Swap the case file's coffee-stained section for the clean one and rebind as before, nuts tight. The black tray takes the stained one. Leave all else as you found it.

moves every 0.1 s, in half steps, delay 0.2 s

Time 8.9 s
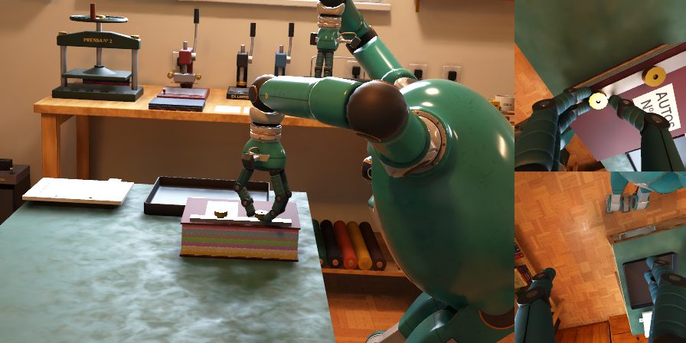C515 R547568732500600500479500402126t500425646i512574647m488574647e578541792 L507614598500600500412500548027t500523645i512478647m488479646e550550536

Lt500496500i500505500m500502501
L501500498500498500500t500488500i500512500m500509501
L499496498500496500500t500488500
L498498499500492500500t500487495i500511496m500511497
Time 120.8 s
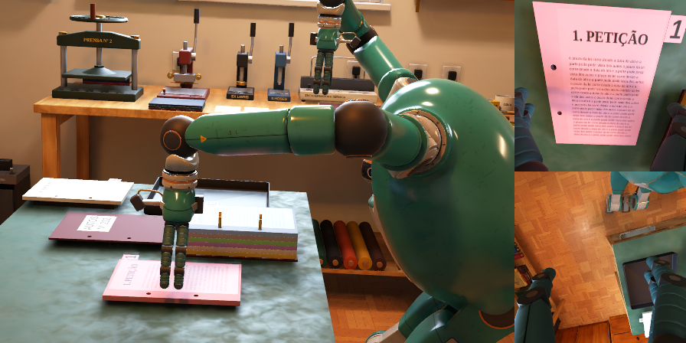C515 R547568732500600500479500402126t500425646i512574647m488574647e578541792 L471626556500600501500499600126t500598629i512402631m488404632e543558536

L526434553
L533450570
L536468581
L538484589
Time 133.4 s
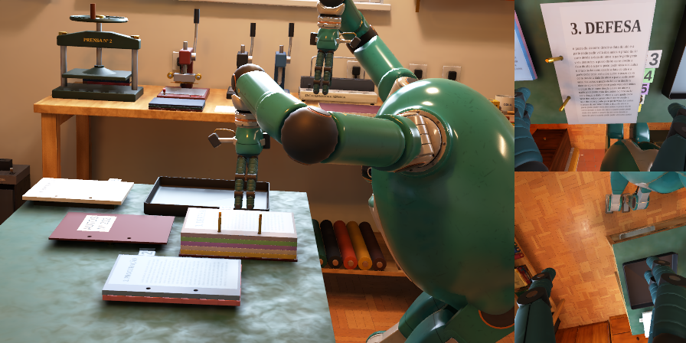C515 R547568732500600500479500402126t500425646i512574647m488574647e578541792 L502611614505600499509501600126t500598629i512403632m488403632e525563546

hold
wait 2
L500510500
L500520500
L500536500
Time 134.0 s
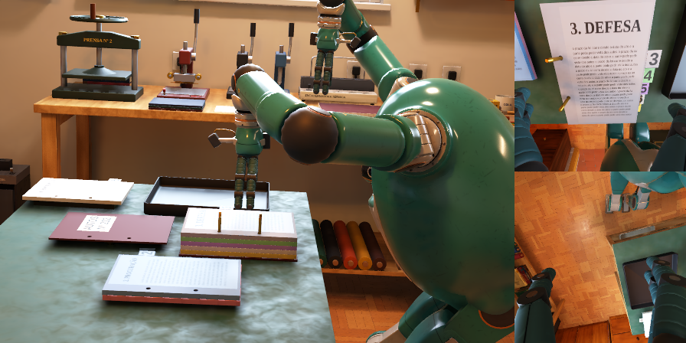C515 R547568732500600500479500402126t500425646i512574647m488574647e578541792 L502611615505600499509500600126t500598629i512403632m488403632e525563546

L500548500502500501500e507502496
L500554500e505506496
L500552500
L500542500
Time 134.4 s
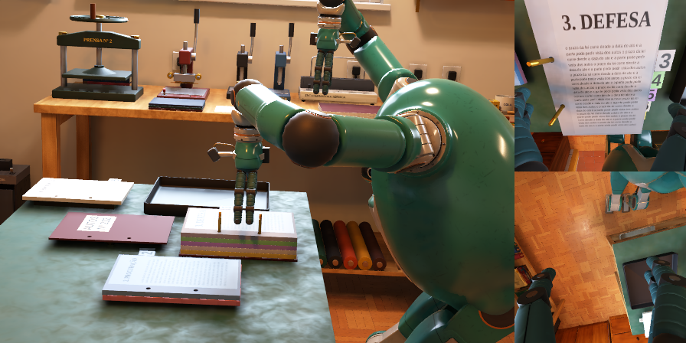C515 R547568732500600500479500402126t500425646i512574647m488574647e578541792 L502620614505600500509500600126t500598629i512403632m488403632e525564545

L500526500
L500512500
L500504500
hold
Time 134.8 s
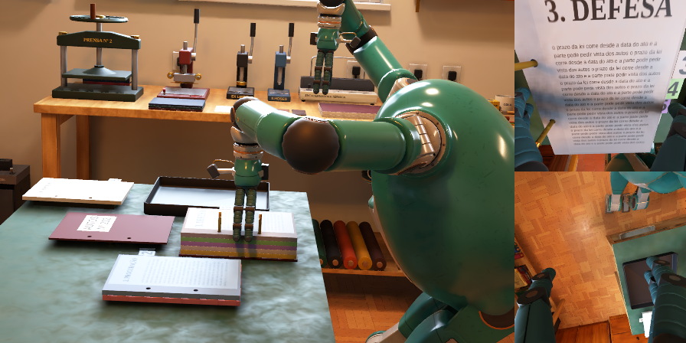C515 R547567732500600500479500402126t500425646i512574647m488574647e578541792 L502627615505600500509500600126t500598629i512403632m488403632e525567544

hold
Lt500493506i500506503m500506503
L500502500t500490508
Lt500496503i500505503m500505503
Lt500496503i500499500m500505504
Lt500495503i500506504m500505503
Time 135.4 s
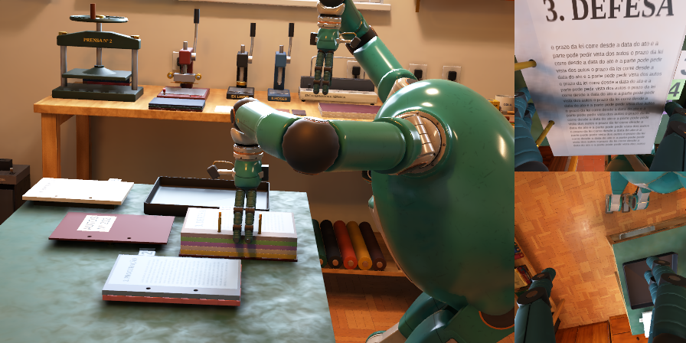C515 R547568732500600500479500402126t500425646i512574647m488574647e578541792 L502628614504600500509500600126t500593633i512407634m488407634e525567544

Lt500482510i500517509m500515508
Lt500468512i500529512m500525510
Lt500465513i500530512m500528511
L500504500t500467512m500526510
Lt500465513i500530512m500527511
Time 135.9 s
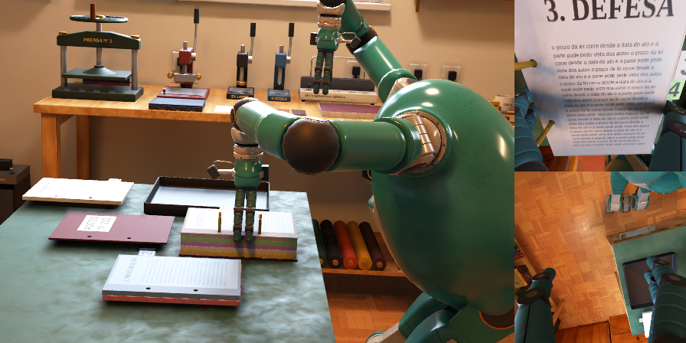C515 R547568732500600500479500402126t500425646i512574647m488574647e578541792 L502628614504600500509500600126t500589636i512409635m488411637e526567544

hold
Lt500465512
L500504500498500499500t500468512i500527512m500524510
Lt500470511i500526511m500523509
L500500500t500471511i500525511m500522509
L500496500498502501500
L500492500
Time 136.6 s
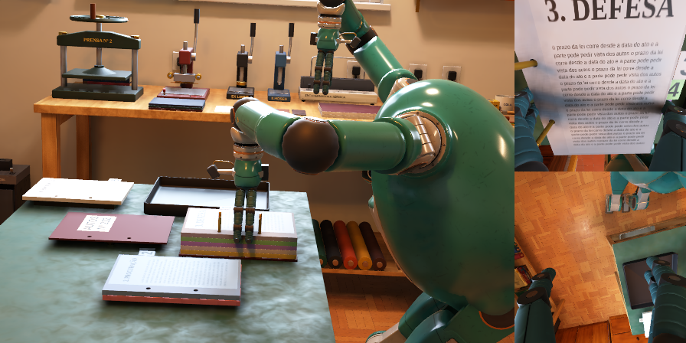C515 R547568732500600500479500402126t500425646i512574647m488574647e578541792 L502627614505600500509500600126t500590636i512409635m488411637e525567544

L500488500
L500488500500500500500
hold
L500496500
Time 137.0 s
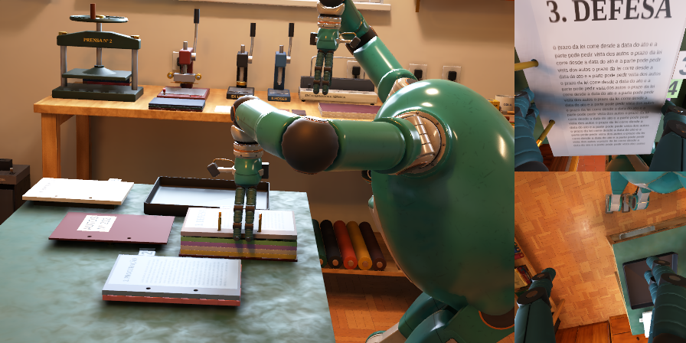C515 R547568732500600500479500402126t500425646i512574647m488574647e578541792 L502626614505600499510500600126t500590636i512410636m488412637e525567545

hold
hold
L500496500502500506500
L500492500503500510500
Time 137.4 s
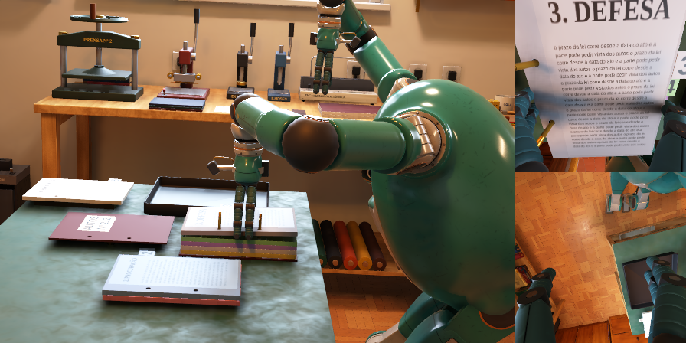C515 R547568732500600500479500402126t500425646i512574647m488574647e578541792 L502625614505600499510500600126t500590636i512410636m488412637e525566545

L502486499502500508500
L500480500
L500474500
L500472500t500472511m500521509
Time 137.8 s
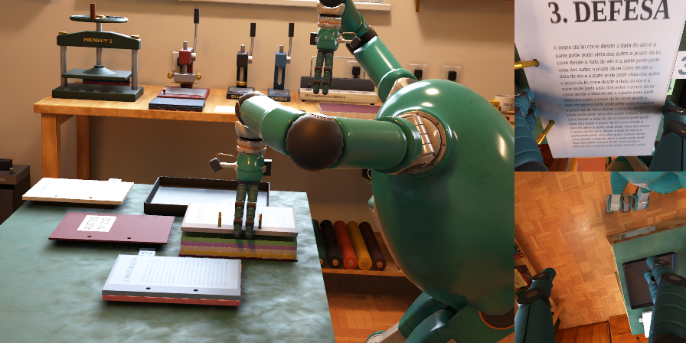C515 R547567732500600500479500402126t500425646i512574647m488574647e578541792 L502624614500600501510499600126t500590636i512410636m488412637e527565543

L500470500
L500470500
L500472500
L500476500
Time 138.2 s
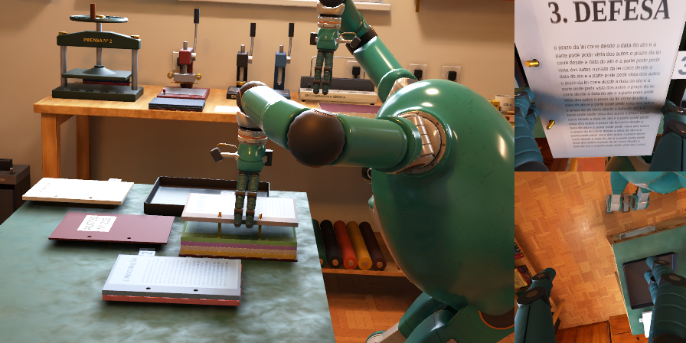C515 R547568732500600500479500402126t500425646i512574647m488574647e578541792 L502618614500600501510499600126t500590636i512410636m488412637e527563544

L500474500
L502470499
L497462490
L489456476
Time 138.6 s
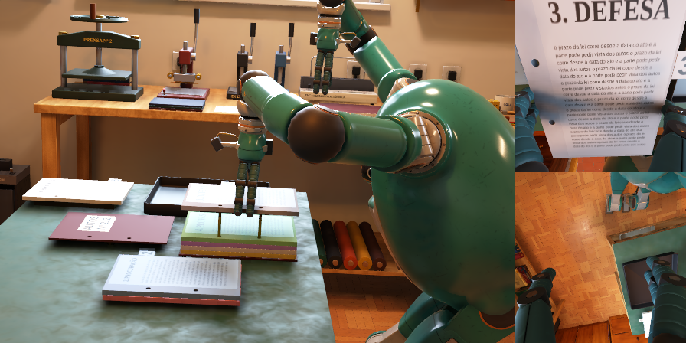C515 R547568732500600500479500402126t500425646i512574647m488574647e578541792 L502613614500600501510499600126t500590636i512410636m488412637e527562544

L477468448
L465486423499498498500
L459498410
L456500406498500499500
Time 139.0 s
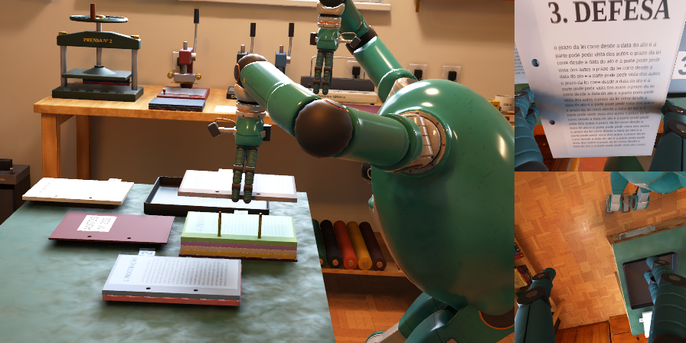C515 R547568732500600500479500402126t500425646i512574647m488574647e578541792 L499605609500600501510499600126t500590636i512410636m488412637e532559542

L456498406498500499500
L456498406499498498500
L458498406t500473511
L458500406m500520509
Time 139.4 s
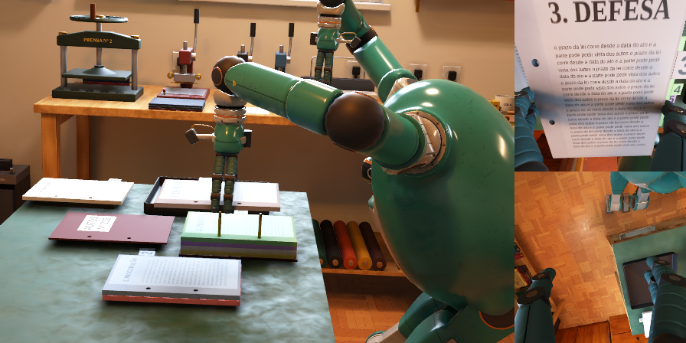C515 R547568732500600500479500402126t500425646i512574647m488574647e578541792 L490605589502600501509499600126t500590636i512410636m488412637e543554537

L460506412498500499500
L462516417
L468532432
L474546447500498500500
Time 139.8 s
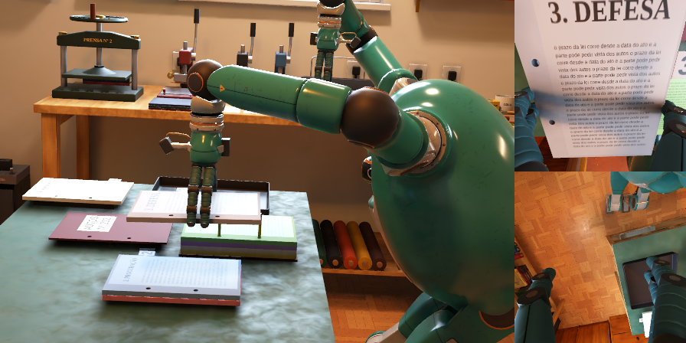C515 R547568732500600500479500402126t500425646i512574647m488574647e578541792 L481606569503600501508499600126t500590636i512410636m488412637e546553536

L484558465
L490564480
L495564491
L499560498
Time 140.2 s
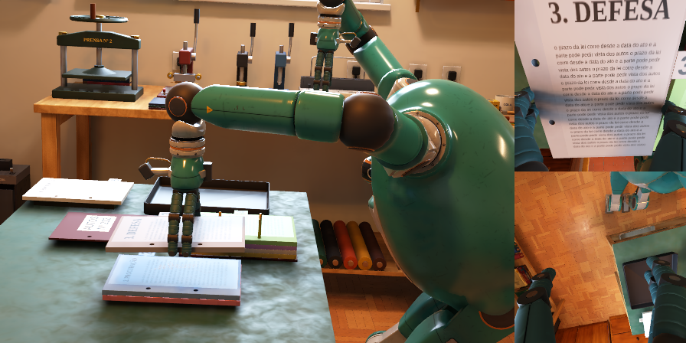C515 R547568732500600500479500402126t500425646i512574647m488574647e578541792 L475615556505600501508499600126t500590636i512410636m488412637e545555536

L500546500
L500530500
L500514500
L501504502
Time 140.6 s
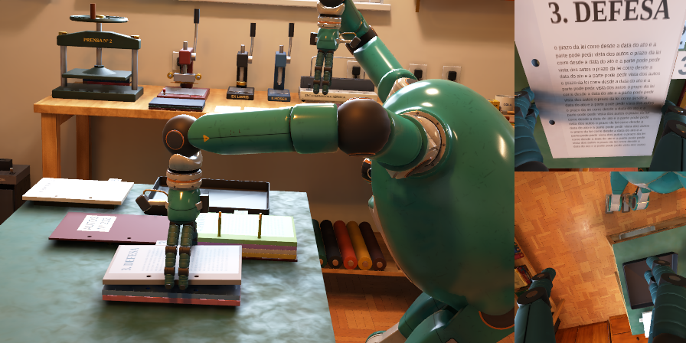C515 R547568732500600500479500402126t500425646i512574647m488574647e578541792 L475628555504600501507499600126t500590636i512410636m488412637e544557536

hold
hold
L500498500t500480509i500518509m500515507
L500500500t500494504i500506504m500505503
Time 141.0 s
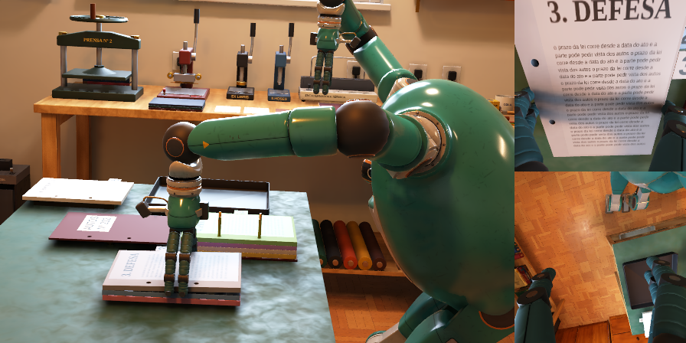C515 R547568732500600500479500402126t500425646i512574647m488574647e578541792 L475631555504600501507499600126t500590635i512410636m488412637e544557536

Lt500501499i500499499m500499499
Lt500502498i500498498m500498498
Lt500502498i500496498m500496498
Lt500504496i500495497m500495497
Lt500505496i500495498m500494497
Li500497498m500495497
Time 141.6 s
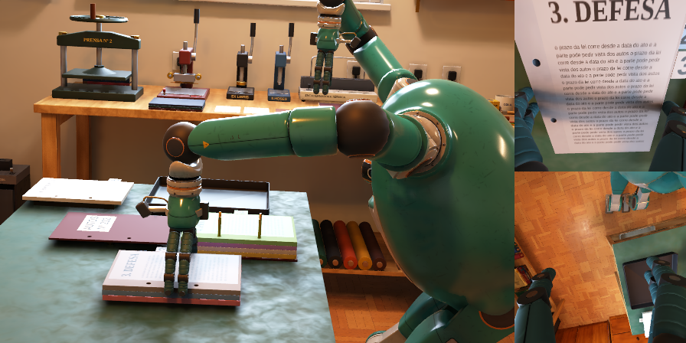C515 R547568732500600500479500402126t500425646i512574647m488574647e578541792 L475631555504600500507499600126t500593633i512406634m488408635e544557536

Lt500503498
Lm500498499
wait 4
L500498500
L500488500
L500472500
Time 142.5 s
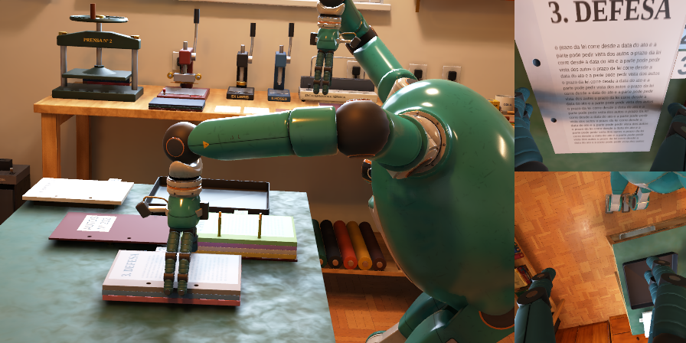C515 R547568732500600500479500402126t500425646i512574647m488574647e578541792 L475631555504600500507499600126t500598629i512403632m488402631e544557536

L501448502
L502430508
L509422524
L515424546498496501500
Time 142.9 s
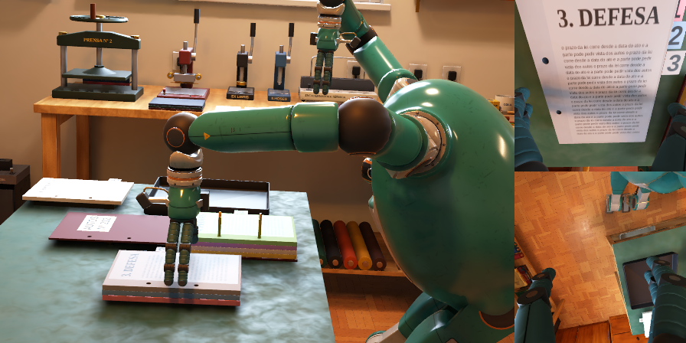C515 R547568732500600500479500402126t500425646i512574647m488574647e578541792 L475624555504600501507499600126t500598629i512403632m488402631e544556536

L524442568499494502500
L529466587501494504500
L532484597501494504500
L533496601501492504500
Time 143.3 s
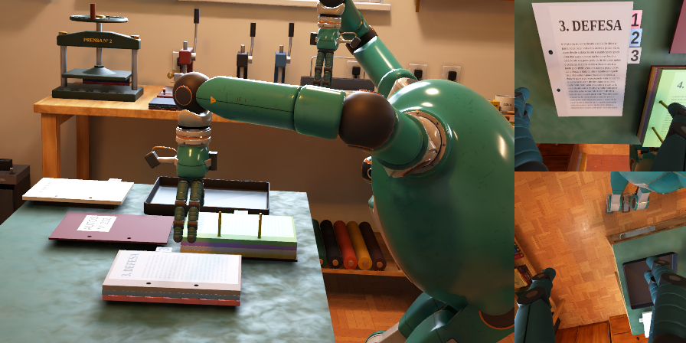C515 R547568732500600500479500402126t500425646i512574647m488574647e578541792 L478609565503600500505500600126t500598629i512403632m488402631e545554536

L532500603501492504500e468512511
L532502603501492504500e457514517
L532500603501492504500e446520524
L533502601501492504500e440526530
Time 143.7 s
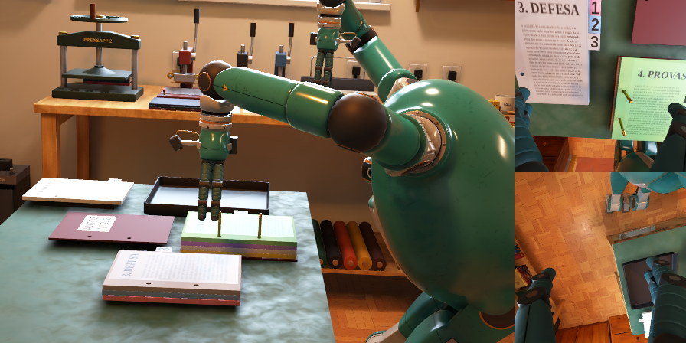C515 R547567732500600500479500402126t500425646i512574647m488574647e578541792 L485607586499600500500500600126t500598629i512403632m488402631e541555537

L529504594501492504500e439524534
L525508578501494502500
L516518549501496502500
L507524523
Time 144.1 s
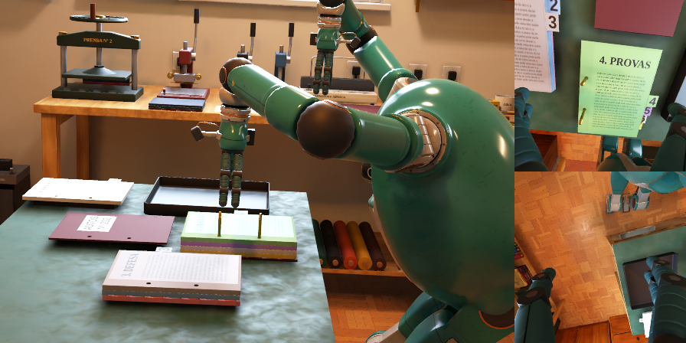C515 R547568732500600500479500402126t500425646i512574647m488574647e578541792 L491607608496600499494500600126t500598629i512403632m488402631e529560543

L502516506
hold
hold
hold
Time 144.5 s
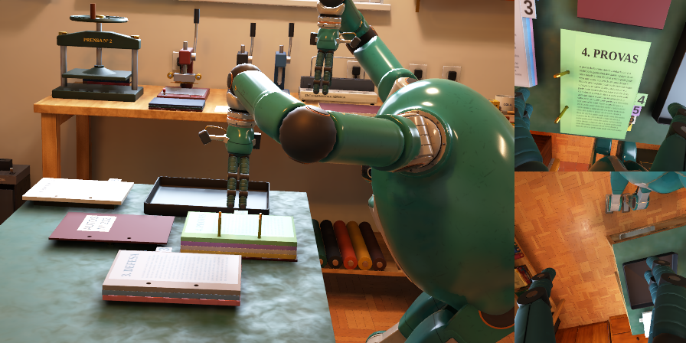C515 R547568732500600500479500402126t500425646i512574647m488574647e578541792 L494611615495600499492500600126t500598629i512403632m488402631e524563546

hold
L499512498
L499524498
L500542500
L500554500500498500500
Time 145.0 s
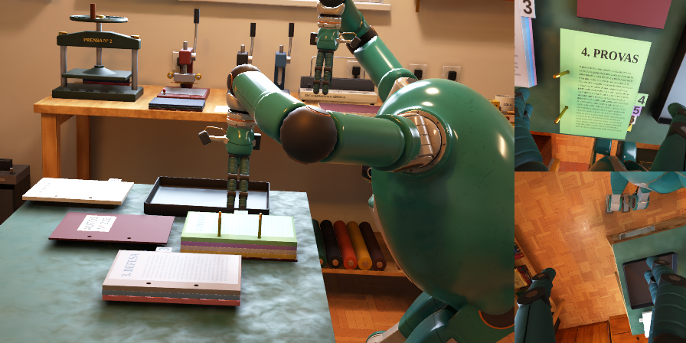C515 R547568732500600500479500402126t500425646i512574647m488574647e578541792 L494612615495600499492500600126t500598629i512403632m488402631e524563546

L500562500
L500560500
L500546500
L500530500
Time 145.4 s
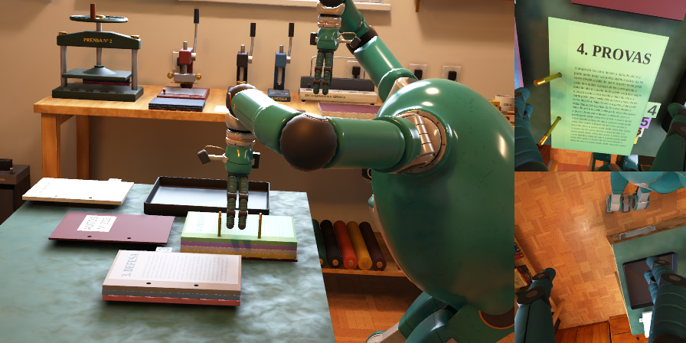C515 R547568732500600500479500402126t500425646i512574647m488574647e578541792 L494623614495600499492500600126t500598629i512403632m488402631e524566545

L500516500
hold
hold
hold
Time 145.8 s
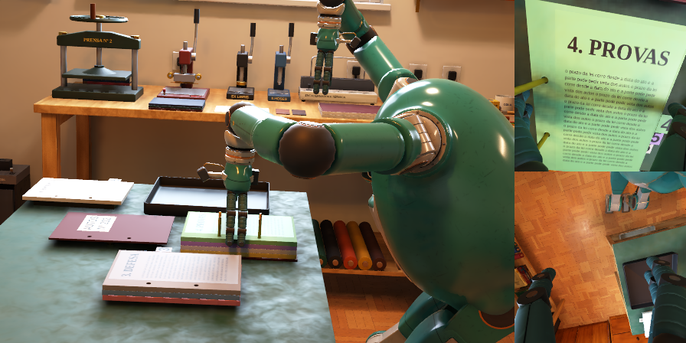C515 R547568732500600500479500402126t500425646i512574647m488574647e578541792 L494630614495600499491500600126t500598629i512403632m488402631e524569545

Lt500495504i500506503m500509505
L500500500m500511507
Lt500495504i500505503m500505502
Lt500496504i500505504m500498499
Lt500496503
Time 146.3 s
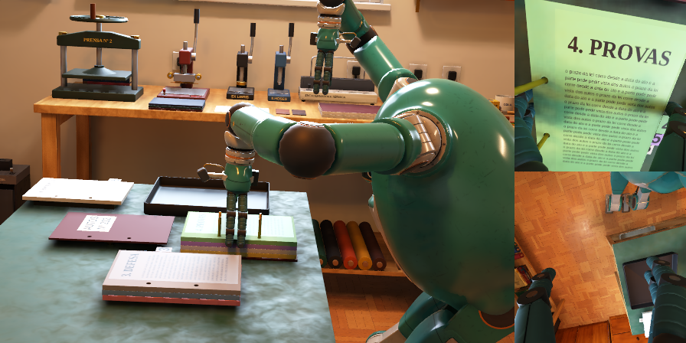C515 R547568732500600500479500402126t500425646i512574647m488574647e578541792 L494630614495600499491500600126t500594632i512408634m488407635e524569545

Li500504502m500505503
Lt500484508i500514507m500517509
Lt500470512i500526510m500527512
Lt500466513i500529511m500528512
hold
Lt500466513i500529511m500528512
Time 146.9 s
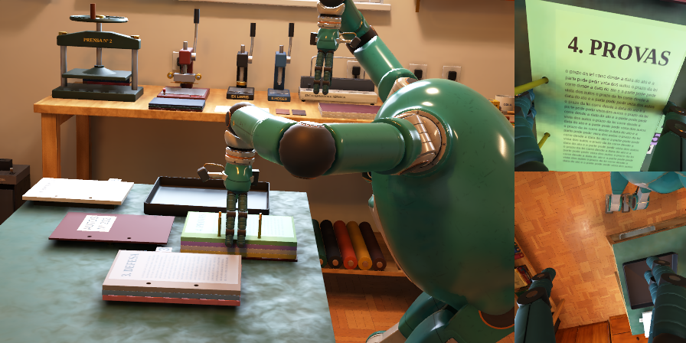C515 R547568732500600500479500402126t500425646i512574647m488574647e578541792 L494630614495600499492500600126t500590635i512412637m488409635e524569545

Lt500466512
L500504500499500498500t500468512i500528511m500527512
L500502500t500470511i500526510m500525511
L498500501500502500500t500471511i500525510
L498496501t500472511m500524510
L500490500i500524510m500523510
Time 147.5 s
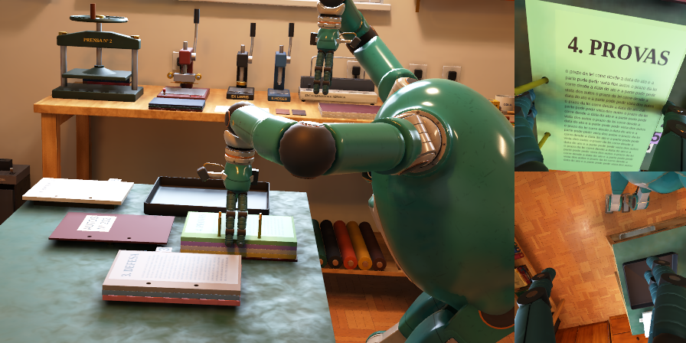C515 R547568732500600500479500402126t500425646i512574647m488574647e578541792 L494630614496600500492500600126t500590636i512412637m488409635e524569545

L500488500
L500488500t500473511i500523510m500522510
hold
L500494500
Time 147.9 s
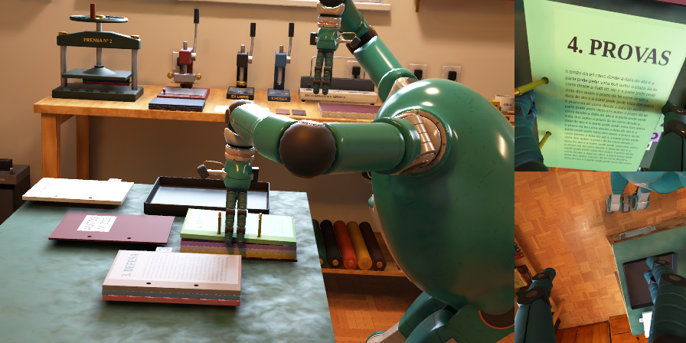C515 R547568732500600500479500402126t500425646i512574647m488574647e578541792 L494629614495600500493500600126t500590636i512412637m488410636e524569545

hold
Lt500474511
Lm500521510
L500496500499500498500t500475510
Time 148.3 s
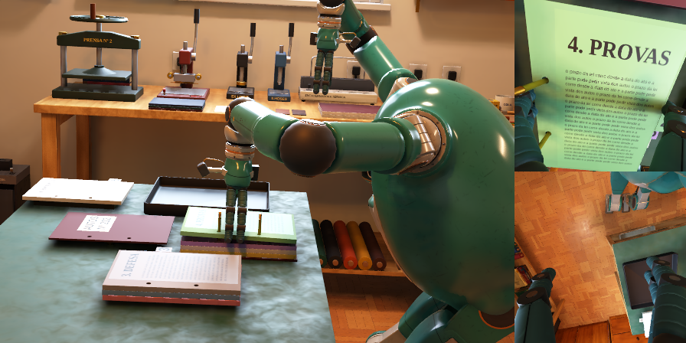C515 R547568732500600500479500402126t500425646i512574647m488574647e578541792 L494627614495600500493500600126t500590635i512412637m488410636e524568545

L500494500501500496500
L500488500
L500480500
L500474500t500473511
L500474500
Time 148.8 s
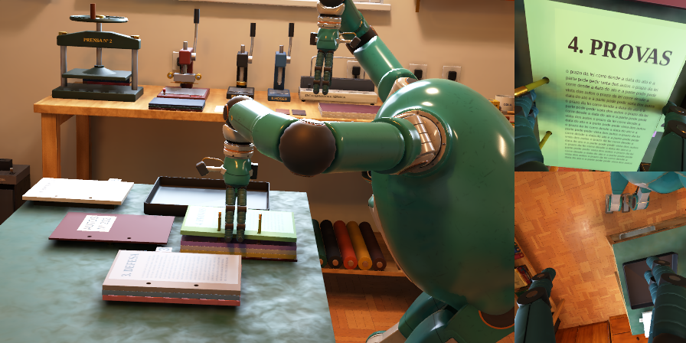C515 R547568732500600500479500402126t500425646i512574647m488574647e578541792 L494626614497600500493500600126t500591635i512412637m488410636e524568545

L500472500
L500470500
L501472502
L502472499
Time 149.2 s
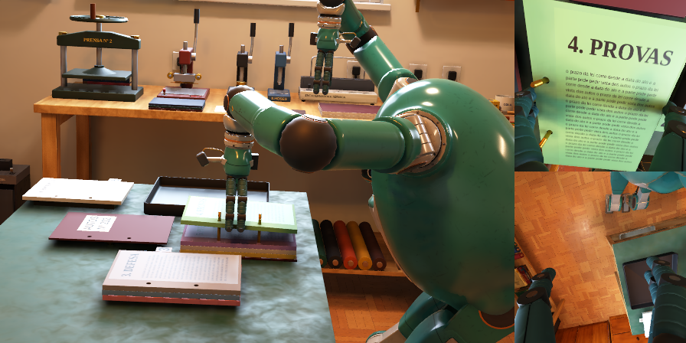C515 R547568732500600500479500402126t500425646i512574647m488574647e578541792 L494621614497600500493500600126t500591635i512412637m488410636e524566545

L500474500
L500476500
L500476500
L499468498
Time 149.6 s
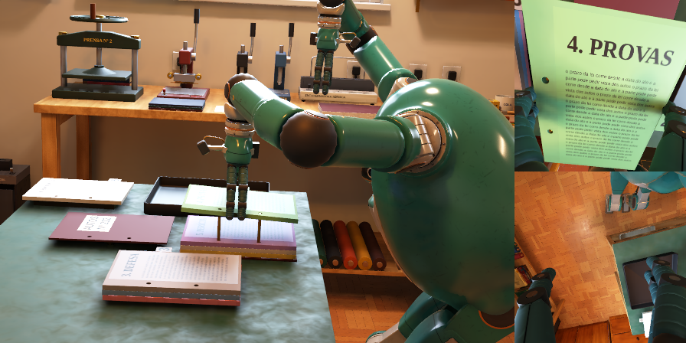C515 R547568732500600500479500402126t500425646i512574647m488574647e578541792 L494615614497600500493500600126t500590635i512412637m488410636e524565546

L496460487m500519508
L489458468
L478470438
L468488411498498501500
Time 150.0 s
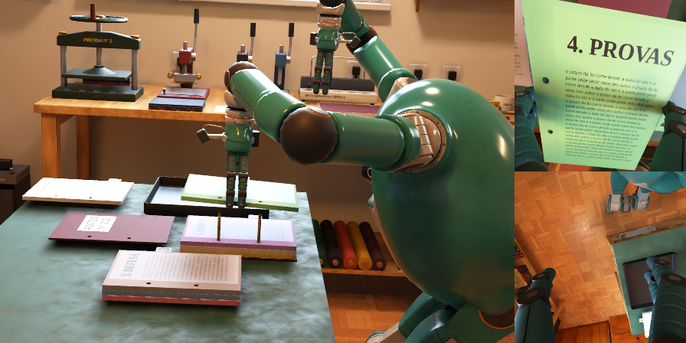C515 R547568732500600500479500402126t500425646i512574647m488574647e578541792 L493609613497600500493500600126t500590635i512412637m488410636e525563546

L462498398t500471512i500524510m500520509
L462500397
L462498398
L462498398499498502500
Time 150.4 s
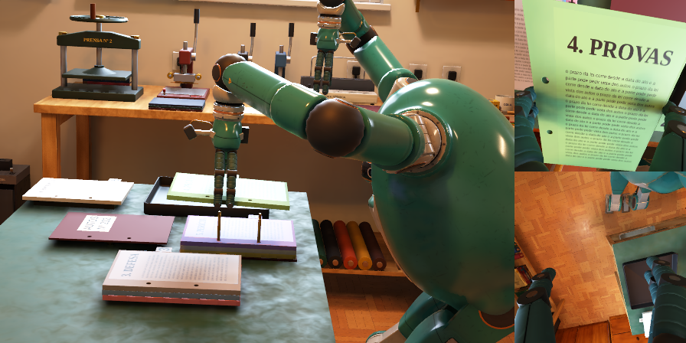C515 R547568732500600500479500402126t500425646i512574647m488574647e578541792 L487605596497600500492500600126t500590635i512412637m488410636e536558539

L462500398
L463502400
L466516410t500472511
L472534423
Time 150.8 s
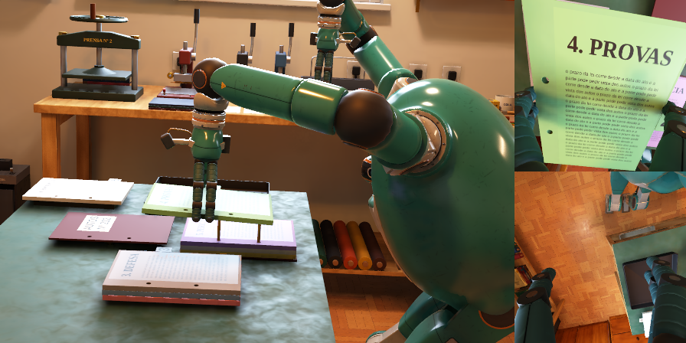C515 R547568732500600500479500402126t500425646i512574647m488574647e578541792 L479605574496600500491500600126t500590635i512412637m488410636e545553536

L480550445
L488562466501498502500
L494568485
L496564495
